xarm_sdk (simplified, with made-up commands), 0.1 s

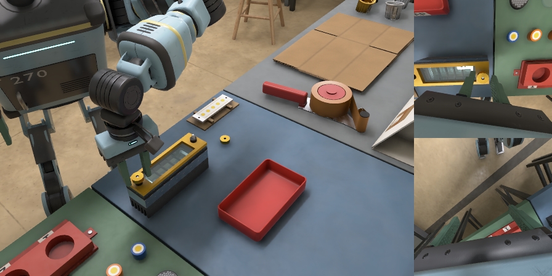R 394 -178 157, 0 0 -100, 0 100 0, 110. L 577 111 108, 0 0 -100, 17 -99 0, 34. Base. Camera 1181 37 715, -70 27 -66, 40 91 -5
right.set_servo_cartesian([394.3, -177.5, 157.0, 180.0, 0.0, 180.0])
right.set_gripper_position(850)
left.set_servo_cartesian([576.7, 110.5, 108.1, -180.0, -0.2, 9.5])
left.set_gripper_position(265)
base.move(0.0, 0.0, 0.0)

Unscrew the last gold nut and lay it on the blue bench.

right.set_servo_cartesian([394.1, -177.4, 157.1, 180.0, 0.0, 180.0])
left.set_servo_cartesian([576.8, 110.4, 107.8, -180.0, -0.2, -17.7])
base.move(0.0, 0.1, 0.0)
